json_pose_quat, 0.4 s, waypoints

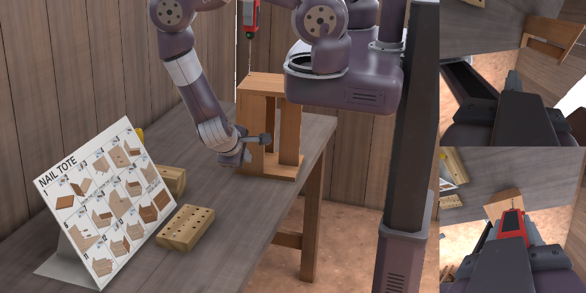R 401 -412 1233, 1 0 -100, 0 -100 0, 46. L 250 69 1005, -5 -77 -64, 4 -64 77, 0. Base. Camera -185 1350 1663, 33 -84 -42, -93 -36 0
{"right": {"position": [0.401, -0.412, 1.233], "rotation": [0.001, 1.000, -0.001, 0.005], "gripper": 0.046}, "left": {"position": [0.250, 0.069, 1.005], "rotation": [0.425, 0.904, 0.006, -0.031], "gripper": 0.000}, "base": [0.000, 0.000, 0.000]}

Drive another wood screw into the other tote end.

{"right": {"position": [0.401, -0.412, 1.228], "gripper": 0.036}}
